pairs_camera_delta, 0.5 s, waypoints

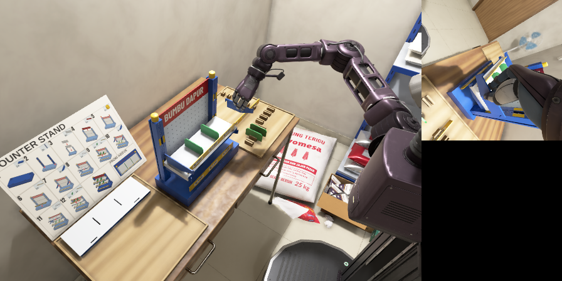R 114 -122 1015, -25 55 80, -45 66 -60, 0, tips 13 32 105, 18 45 106, 4 44 104, -11 41 102, -23 41 92. Base. Camera 873, 0 -70 -72

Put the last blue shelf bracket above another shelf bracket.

position x=-28 y=-2 z=-30 rotation rx=+0.0 ry=-0.4 rz=+0.3 thumb thumb_x=-1 thumb_y=+9 thumb_z=-3 index index_x=-1 index_y=-7 index_z=-2 middle middle_x=+0 middle_y=+0 middle_z=+1 ring ring_x=+1 ring_y=-3 ring_z=-2 little little_x=+0 little_y=+0 little_z=+0 | base forward=+0 left=+0 turn_left=+0.0
